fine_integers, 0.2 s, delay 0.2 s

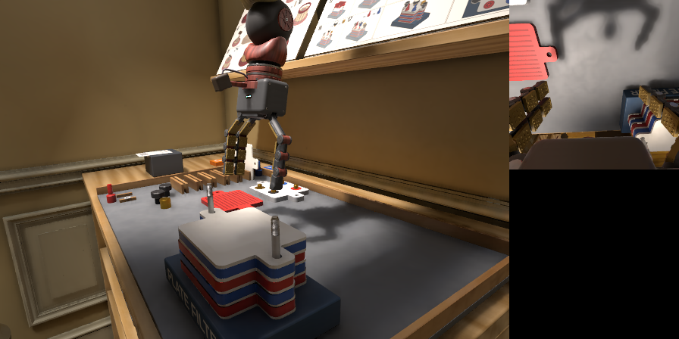R 555 192 103, -18 -4 -98, 16 -99 1, 132. Camera 350 -313 252, 37 90 -23, 92 -39 -4
55542,19231,10280,30892,2453,-2920,13200

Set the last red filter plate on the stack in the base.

58221,28794,8286,31185,2479,-1211,13200
